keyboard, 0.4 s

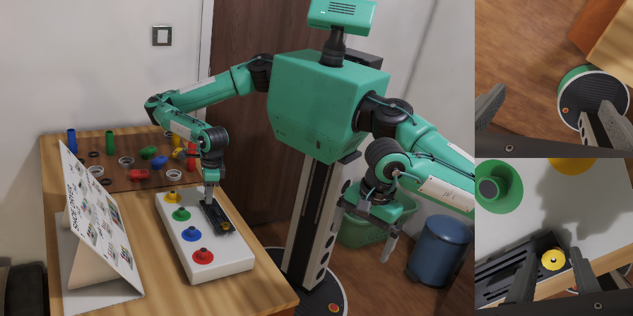R -17 738 1037, 0 100 1, -14 -1 99, 38. L 331 553 657, 1 100 0, -71 0 71, 110. Base. Camera 833, 5 49 87, 99 -11 0

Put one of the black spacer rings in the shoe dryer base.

R> a47 r17 w19 q10 z24
